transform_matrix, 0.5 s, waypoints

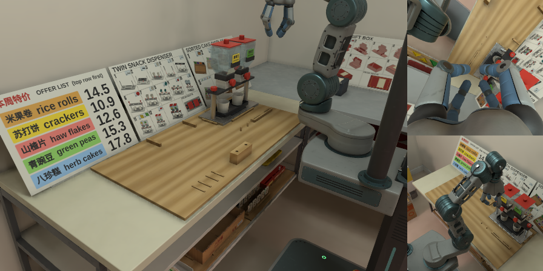R 419 -83 394, 5 3 -100, 98 -20 4, 35, tips 0 -27 158, 27 0 157, 0 27 157, -27 0 157. Base. Camera -143 1101 607, 53 -71 -45, -80 -61 2
matrix: 0.198 0.979 0.050 0.419 0.979 -0.199 0.032 -0.083 0.041 0.043 -0.998 0.394; gripper: 0.035; thumb: 0.000 -0.027 0.158; index: 0.027 0.000 0.157; middle: 0.000 0.027 0.157; ring: -0.027 0.000 0.157
base: 0.000 0.000 0.000

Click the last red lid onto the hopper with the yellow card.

done
